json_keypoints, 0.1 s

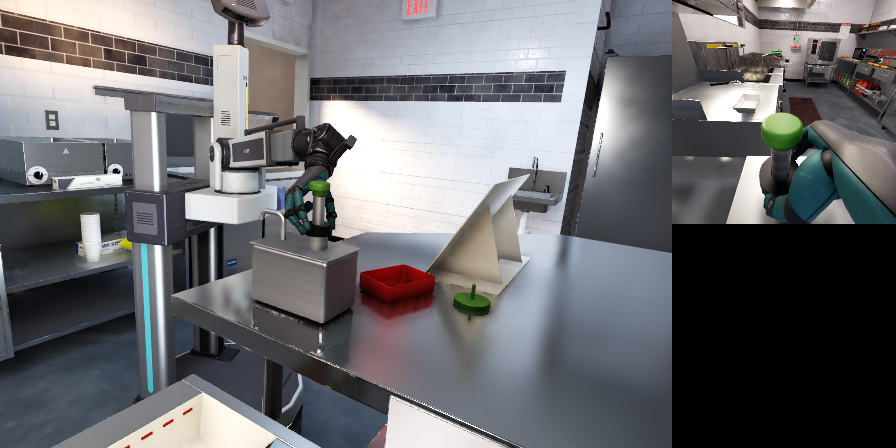R 504 -566 1058, 45 -35 -82, -63 -78 -1, 48, tips 14 16 122, 24 78 123, 6 79 123, -8 28 65, -17 31 57. Base. Camera 719 -1346 1241, -22 95 -22, 97 23 6
{"arm": {"points": [450.0, -524.3, 1156.3, 525.3, -539.8, 1058.2, 482.5, -592.5, 1057.1], "thumb": [14.3, 15.7, 122.1], "index": [24.0, 78.1, 123.0], "middle": [6.1, 78.9, 122.8], "ring": [-8.0, 28.2, 65.3], "little": [-16.8, 30.7, 56.9]}, "base": [0.0, 0.0, 0.000]}

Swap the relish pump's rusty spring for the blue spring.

{"arm": {"points": [478.2, -505.5, 1156.0, 528.8, -558.0, 1057.3, 480.9, -578.1, 1057.1], "thumb": [19.0, 51.3, 110.1], "index": [21.8, 61.3, 120.8], "middle": [5.2, 58.7, 116.7], "ring": [-8.1, 28.1, 63.9], "little": [-16.3, 30.9, 57.7]}}
